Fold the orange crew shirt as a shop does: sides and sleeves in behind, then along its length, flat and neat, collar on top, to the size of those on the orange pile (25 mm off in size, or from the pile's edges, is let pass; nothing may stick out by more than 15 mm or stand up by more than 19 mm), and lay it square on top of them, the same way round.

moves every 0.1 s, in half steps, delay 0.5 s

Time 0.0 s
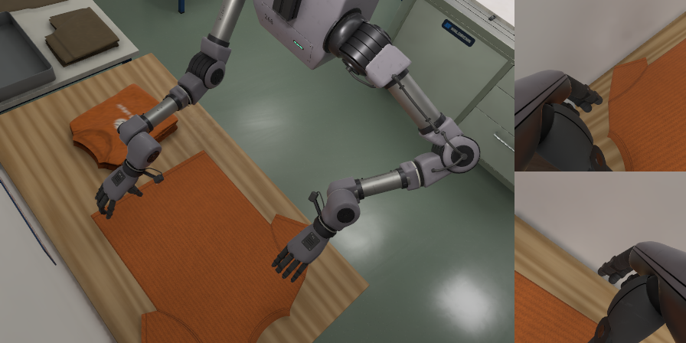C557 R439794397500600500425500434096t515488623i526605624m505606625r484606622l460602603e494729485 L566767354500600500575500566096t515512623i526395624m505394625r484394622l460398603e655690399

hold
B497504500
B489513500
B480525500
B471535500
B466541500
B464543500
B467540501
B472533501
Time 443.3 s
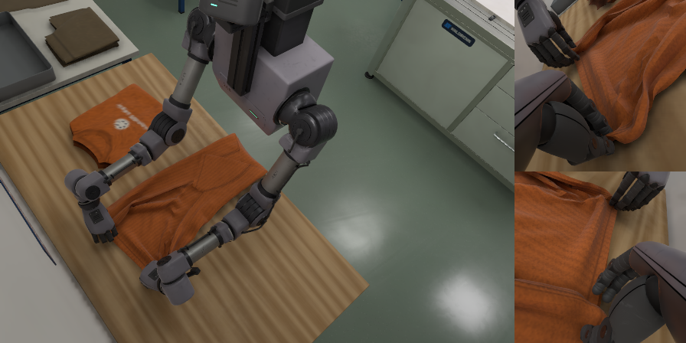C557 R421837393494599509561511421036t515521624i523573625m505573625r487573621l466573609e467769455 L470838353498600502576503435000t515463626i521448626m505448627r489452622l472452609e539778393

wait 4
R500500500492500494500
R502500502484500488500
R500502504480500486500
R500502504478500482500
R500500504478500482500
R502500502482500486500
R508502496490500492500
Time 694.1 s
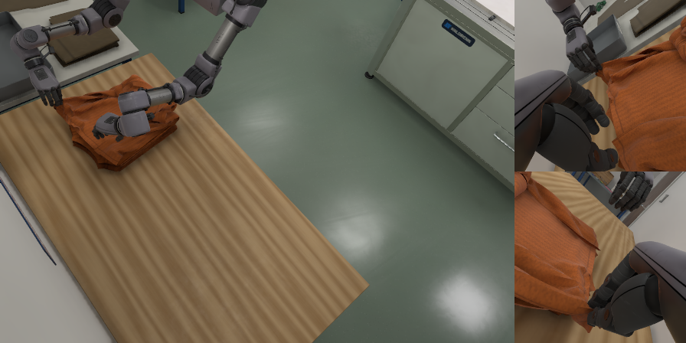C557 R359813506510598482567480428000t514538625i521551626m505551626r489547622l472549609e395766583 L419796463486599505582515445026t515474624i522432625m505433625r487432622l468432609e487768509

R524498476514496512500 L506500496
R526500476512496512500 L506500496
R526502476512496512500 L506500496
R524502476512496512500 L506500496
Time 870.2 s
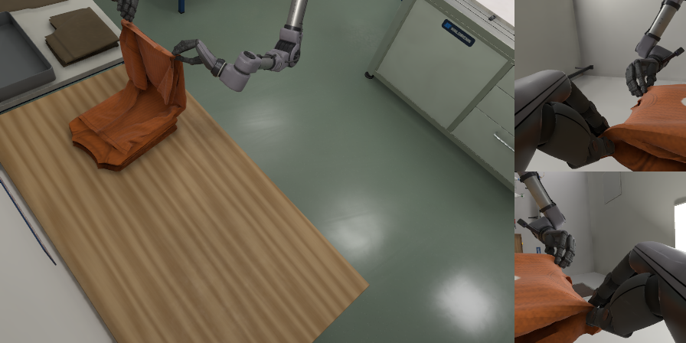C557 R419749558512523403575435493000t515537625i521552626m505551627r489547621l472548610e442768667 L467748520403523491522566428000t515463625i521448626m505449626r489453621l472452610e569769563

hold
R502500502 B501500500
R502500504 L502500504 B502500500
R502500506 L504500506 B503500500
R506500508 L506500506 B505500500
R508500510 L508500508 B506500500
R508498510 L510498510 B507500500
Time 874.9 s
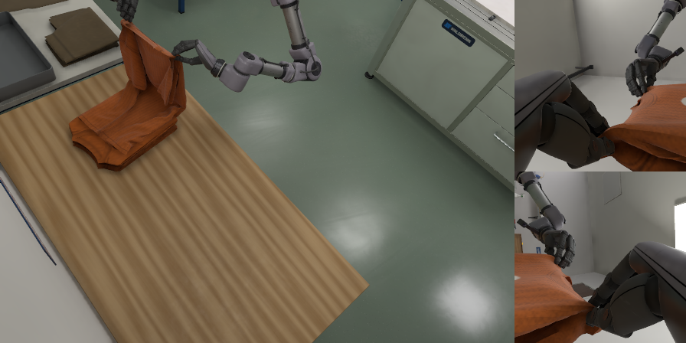C557 R419749558512523403575435494000t515537625i521552626m505551627r489547621l472548610e416764681 L467748519403523491522566428000t515463625i521448626m505449626r489453621l472452610e588766542

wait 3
R494506494 L494506494
R490514486502500498500 L490514486502500498500
R486518480504500496500 L486518480504500496500
R484520478504500496500 L484520478504500496500
R482522478504500498500 L480522478504500496500
R480524476506500498500 L480524476504500496500
R478528472506500496500 L478526472506500496500
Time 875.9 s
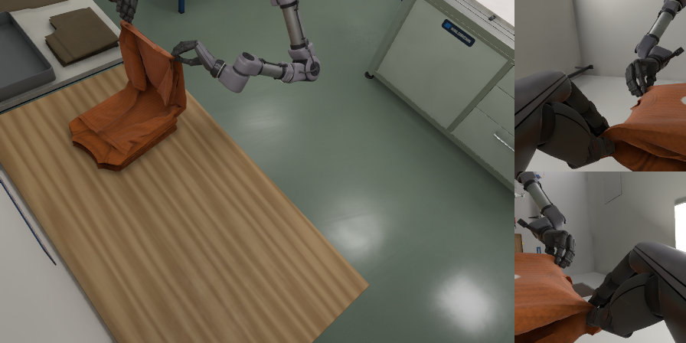C557 R418750556512524404575434493000t515537625i521552626m505551627r489547621l472548610e417766678 L466750518403524491523566428000t515463625i521448626m505449626r489453621l472452610e585768543

R478528470506500496500 L478528470506500496500
R476528472506500496500 L476530470504500494500
R476530472506500496500 L476530470506500494500
R474530470506502496500 L476530468506500494500
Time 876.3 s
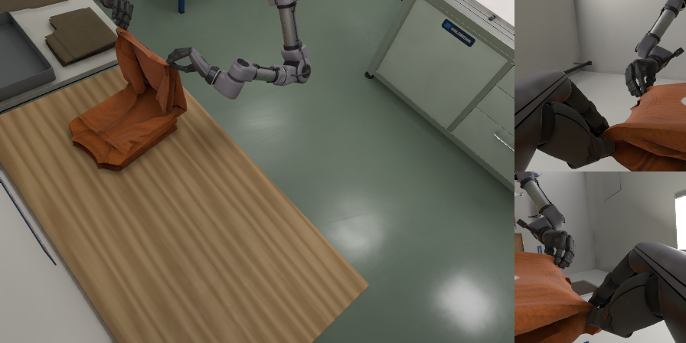C557 R415754552513526404574433492000t515537625i521552626m505551627r489547621l472548610e420770673 L462754514404526492524567430000t515463625i521448626m505449626r489453621l472452610e579771544

R476530468506502496500 L476530468506500496500
R476530468506500496500 L476530468506498496500
R476530470506500496500 L476530470504498494500
R476530470508500496500 L476530470504500494500
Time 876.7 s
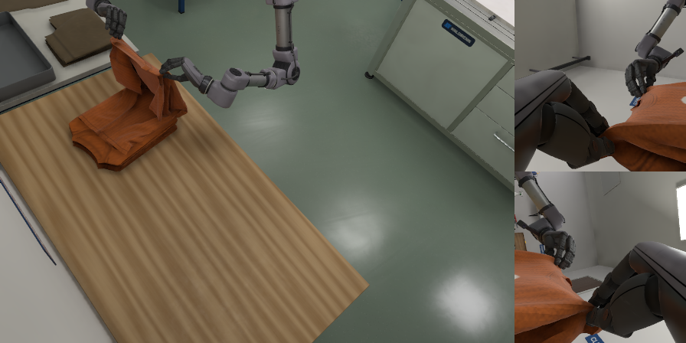C557 R409762545514530406571431489000t515537625i521552626m505551627r489547621l472548610e423775661 L456762507405530494526570433000t515463625i521448626m505449626r489453621l472452610e567775544

R476528470506500496500 L476528470506500494500
R478526474506500496500 L478526472
R480526474506502496500 L480526474504500496500
R480524476506502498500 L482524476504500496500
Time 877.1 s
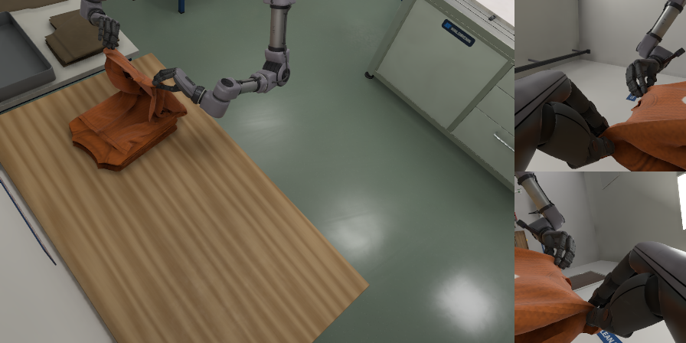C557 R404769538515533407569429486000t515537625i521552626m505551627r489547621l472548610e423776651 L451769500406534495529571436000t515463625i521448626m505449626r489453621l472452610e557776542

R482522478504500498500 L484522476504500496500
R484520482504500498500 L484520480504500496500
R488516486504500498500 L488516484
R492508492 L494510492
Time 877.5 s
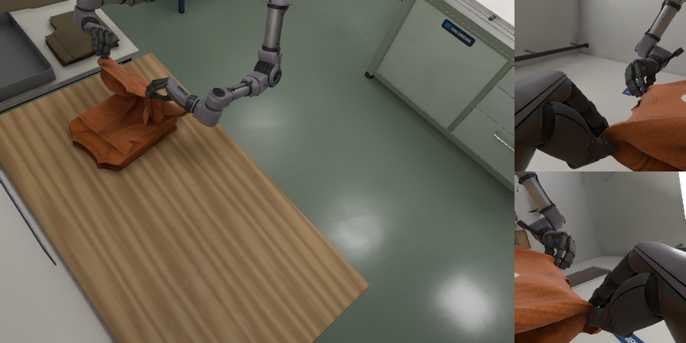C557 R399775532516537408566427482000t515537625i521552626m505551627r489547621l472548610e423775642 L446775494407536497531573439000t515463625i521448626m505449626r489453621l472452610e549776539

L498502498500500498500
R500500500 L500500500
hold
hold
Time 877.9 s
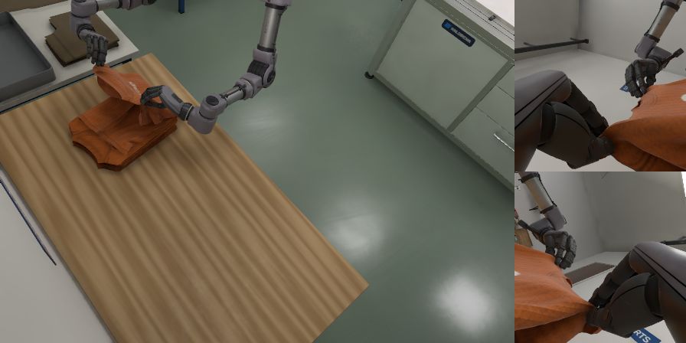C557 R396779528517539409565426480000t515537625i521552626m505551627r489547621l472548610e421774636 L442779490408539498532574440000t515463625i521448626m505449626r489453621l472452610e544774536

hold
hold
hold
hold
hold
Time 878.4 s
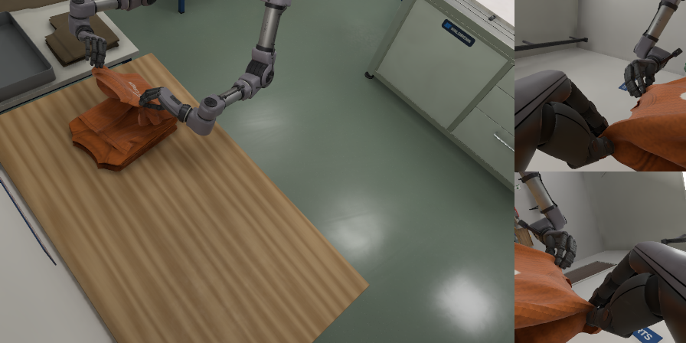C557 R395779527517539410565426480000t515537625i521552626m505551627r489547621l472548610e421774636 L442780489408539498533573440000t515463625i521448626m505449626r489453621l472452610e543774536

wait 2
R502500502 L502500502 B501500500
R502500504 L504500504 B502500500
R504500506 L504500504 B503500500
R506500508 L506500506 B504500500
R506500508 L508500510 B506500500
R508500510 L508500512 B507500500
R510500512 L508498510 B508500500
R512500516 L512500514 B509500500
R512500516 L514500516 B511500500
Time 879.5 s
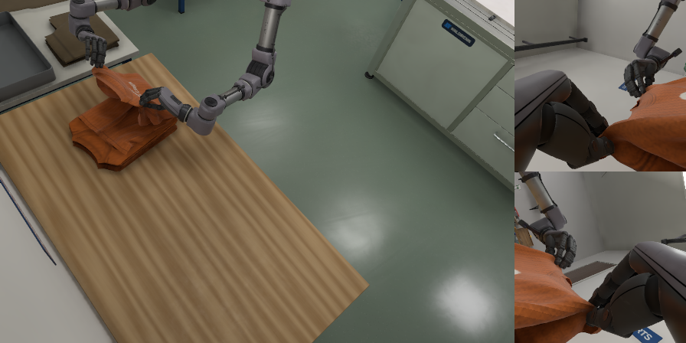C557 R396779528517539410565427480000t515537625i521552626m505551627r489547621l472548610e421774636 L442780490408539498533573440000t515463625i521448626m505449626r489453621l472452610e544775536

R512500518 L514500518 B511500500
R514500518 L514500518 B512500500
R518500522 L518500522 B513500500
R518500522 L518500520 B514500500
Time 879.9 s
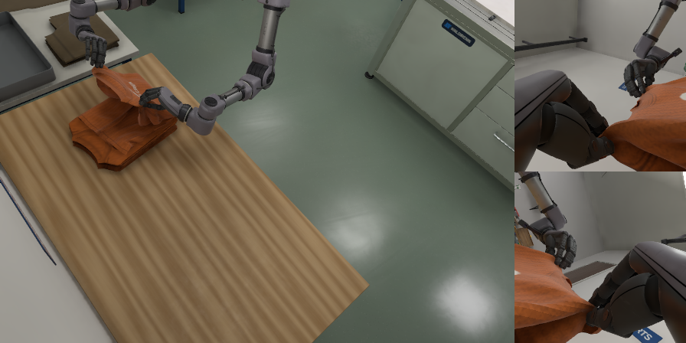C557 R396779528517539410565427480000t515537625i521552626m505551627r489547621l472548610e420776637 L442779490408539498533573440000t515463625i521448626m505449626r489453621l472452610e545776536

R518498522 L518500522 B515500500
R518500522 L518500524 B515500500
R518500524 L520500526 B515500500
R520500526 L520500524 B516500500
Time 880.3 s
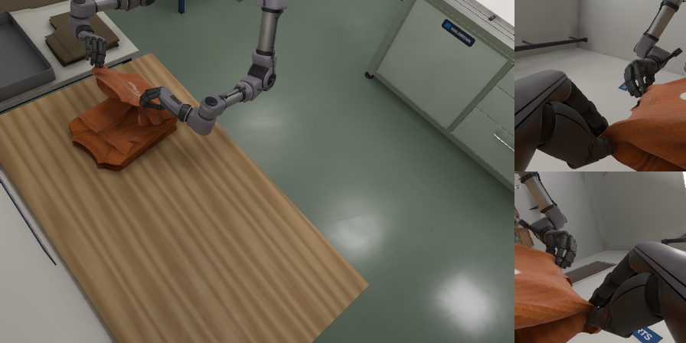C557 R396780528517539410565427480000t515537625i521552626m505551627r489547621l472548610e419777638 L443780490408539498533573441000t515463625i521448626m505449626r489453621l472452610e546777535

R520500526 L520500524 B516500500
R520500526 L520500526 B517500500
R522500528 L522500528 B517500500
R522500526 L520500526 B517500500
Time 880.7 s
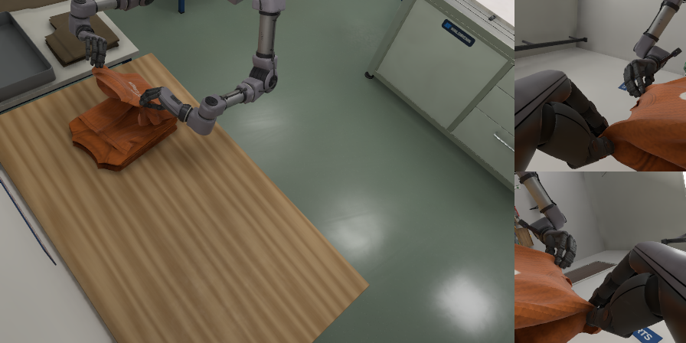C557 R396779528516539410565427480000t515537625i521552626m505551627r489547621l472548610e417777640 L443780490408539498533573440000t515463625i521448626m505449626r489453621l472452610e548778533

R520500526 L522500526 B517500500
R520500526 L522500526 B517500499
R520500526 L520500524 B516500499
R520500526 L520500524 B516500500
